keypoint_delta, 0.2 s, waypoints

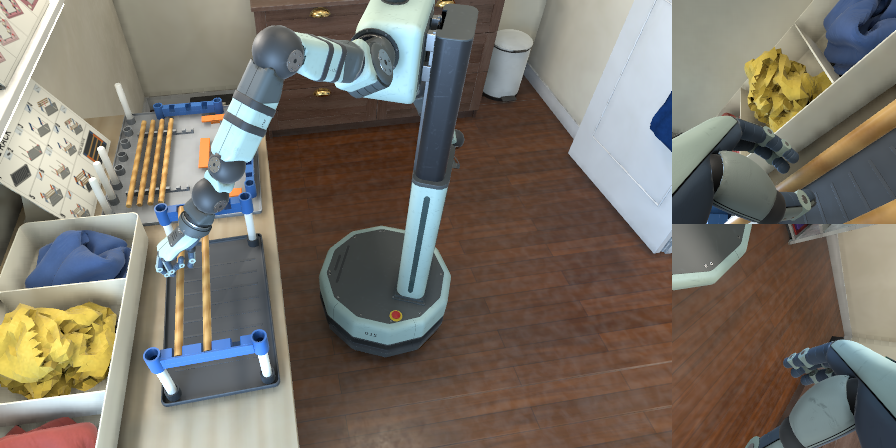R 375 1296 1514, 28 84 46, -96 25 13, 81, tips 13 -10 103, 18 89 104, 3 90 105, -11 90 102. L -334 848 652, 2 100 -4, 91 0 42, 26, tips 13 -20 105, 20 -59 106, 6 -59 106, -8 -34 55. Base. Camera 1854, 0 74 67, 100 0 0

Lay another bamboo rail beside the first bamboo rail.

R500500501501500498501500498 L495483517496500498504500501t500500500i500500500m500500499r500500500 B500500500
